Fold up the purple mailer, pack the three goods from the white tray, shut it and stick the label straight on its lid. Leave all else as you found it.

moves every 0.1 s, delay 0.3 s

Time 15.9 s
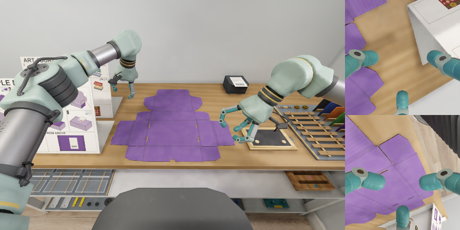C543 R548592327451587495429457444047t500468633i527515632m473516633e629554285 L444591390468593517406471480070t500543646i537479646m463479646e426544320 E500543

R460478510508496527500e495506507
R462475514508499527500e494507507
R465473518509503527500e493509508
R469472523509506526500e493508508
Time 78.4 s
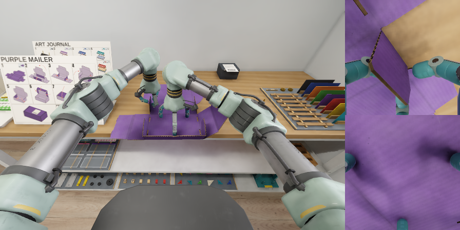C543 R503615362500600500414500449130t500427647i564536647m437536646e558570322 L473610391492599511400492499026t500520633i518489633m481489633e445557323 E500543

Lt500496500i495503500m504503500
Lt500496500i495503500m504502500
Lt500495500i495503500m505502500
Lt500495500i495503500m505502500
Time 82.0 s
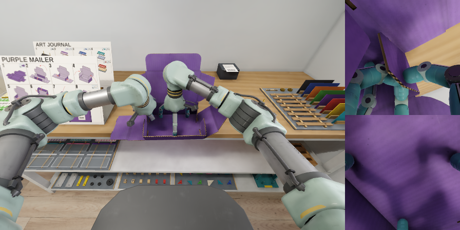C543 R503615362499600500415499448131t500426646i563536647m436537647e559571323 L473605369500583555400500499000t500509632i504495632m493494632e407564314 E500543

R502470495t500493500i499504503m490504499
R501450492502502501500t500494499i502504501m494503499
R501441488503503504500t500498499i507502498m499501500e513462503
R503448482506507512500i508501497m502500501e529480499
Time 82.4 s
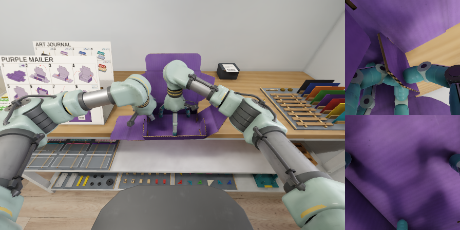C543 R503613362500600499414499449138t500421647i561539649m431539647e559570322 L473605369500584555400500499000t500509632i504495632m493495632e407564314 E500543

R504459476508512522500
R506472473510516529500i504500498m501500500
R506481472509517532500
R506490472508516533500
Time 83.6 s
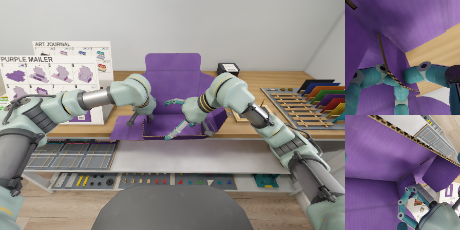C543 R505597343443577528418448476142t500418646i571541646m429541647e592590308 L473605368500584555400500499000t500509632i504495632m493495632e407563314 E500543

R500500500
R500504500
R500508500499500500500
R500512501
R500513501
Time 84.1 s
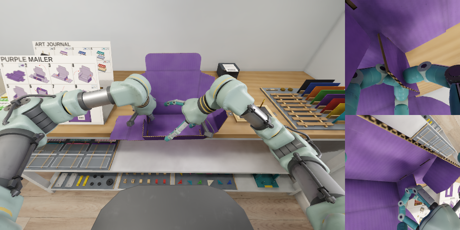C543 R504598344443577528418448475142t500418646i571541646m429541647e592591307 L473605368500584555400500499000t500509632i504495632m493495632e407563314 E500543

R500513501
R500512501499500499500
R500507503496503499500
R499504506493507499500
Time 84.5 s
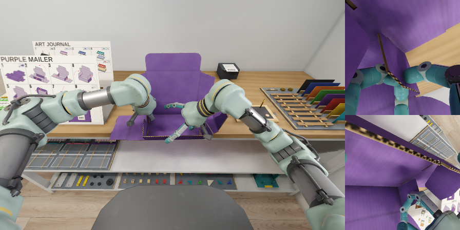C543 R504603344443577527418448476142t500418646i571541646m429541647e592595305 L473605368500584555400500499000t500509632i504495632m493495632e407563314 E500543

R497503509491510500500t500499500
R497502509491510501500
R497503508492510501500t500498499e492498505
R498503508492510501500t500498499e492499504
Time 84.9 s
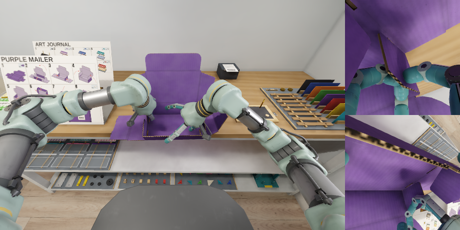C543 R505604346446580526416449482142t500420647i571541646m429541647e592594306 L473605369500584555400500499000t500509632i504495632m493495632e407564314 E500543

R498503508493511501500t500497499
R498503507494511501500i498500501
R499503504496508501500
hold
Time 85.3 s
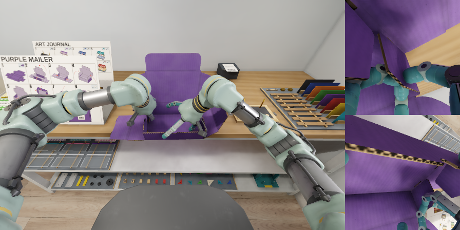C543 R504604349450583525414449499142t500419647i572541646m429541647e589590310 L473605369499584555400500499000t500509632i504495632m493495632e407564314 E500543

R499503500t500497499
Ri497501501
Rt500496499i496501501
hold
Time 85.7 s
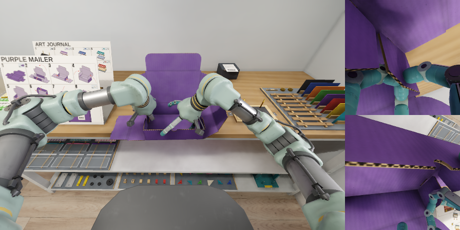C543 R504604351452584526414449506142t500419647i573541646m429541647e588589310 L473605369500584555400500499000t500509632i504495632m493495632e407564314 E500543

R500503500499502502500
R500503500499503502500
Ri497501501
Rt500496498
hold
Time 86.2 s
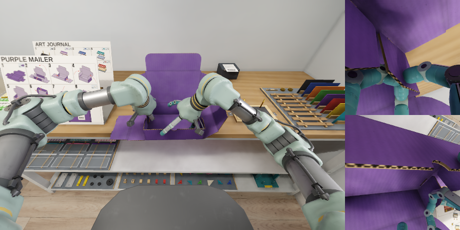C543 R504604351452584526414449506142t500419647i571541646m429541647e588588311 L473605369500584555400500499000t500509632i504495632m493495632e407564314 E500543

hold
Ri496501501 L499507500506500500500
Rt500496498 L499507500513500501500
L499507500519500501500
L500507500520500501500
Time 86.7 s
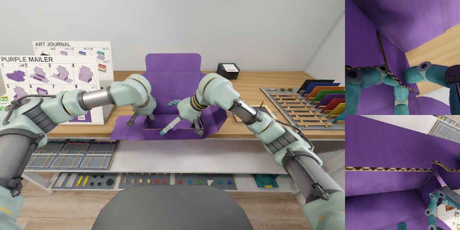C543 R504604351453584527414449507142t500418647i571541647m429541647e588588310 L473605369500584555400500499000t500509632i504495632m493495632e407564314 E500543

L500506500520500501500
Rt500495499 L500506500520500501500
L500505500519500501500
L500505500518500500500
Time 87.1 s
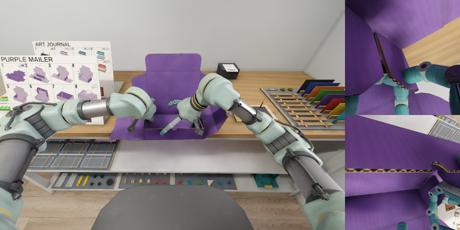C543 R504604351453584527414449507142t500419646i570541647m429541647e588589310 L473606369499569573400500499000t500509632i504495632m494495632e405571311 E500543

Rt500495498 L500504500515500500500
Ri498500501 L500504500512500500500
L500503500509500501500
L500503500508500501500
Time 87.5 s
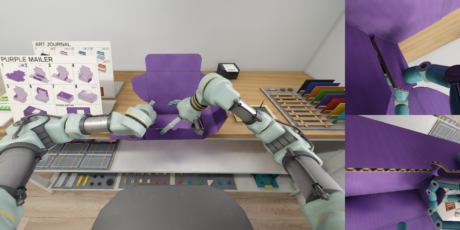C543 R504604351453584527414449507142t500419647i570541647m429541647e588588310 L473606369499552585400499499000t500509632i504495632m494495632e404577309 E500543

Rt500495497
hold
hold
Rt500495498i499500500
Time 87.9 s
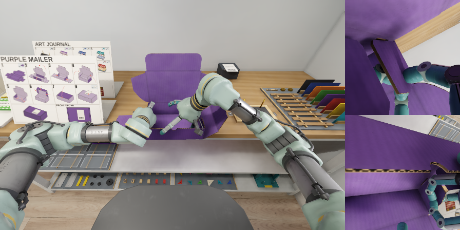C543 R504604351453584527414449507142t500418647i570541647m429541647e588588310 L473605369499541591400499499000t500509633i504495632m494495632e404581308 E500543

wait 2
R500503498500499501500
R500503497500497501500
R501503495501495502500t500495499
R501502493502493502500i501500500
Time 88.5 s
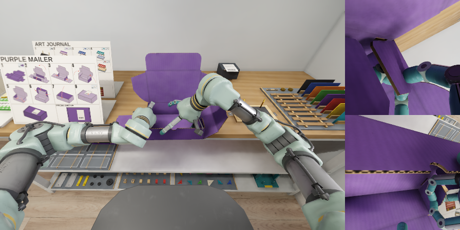C543 R504604351453584527414449507142t500418646i570541647m429541647e588588310 L473605369499541591400499500000t500509633i504495632m494495632e404581307 E500543

R501499494503494502500
R500497495502496502500
R501496497
R501497498500499502500
